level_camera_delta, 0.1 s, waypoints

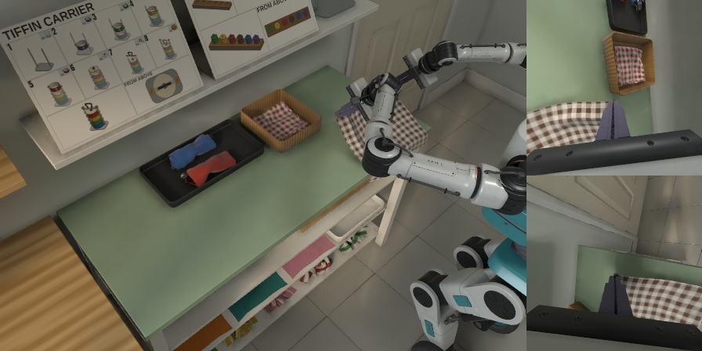R 487 1029 1400, -40 80 46, 52 61 -60, 2. L 270 1027 1227, -40 80 46, -52 -61 60, 2. Base. Camera 1942, 0 74 67, 100 0 0

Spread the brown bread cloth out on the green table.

R494509508499500499499 L493510508498500499498 B500500500
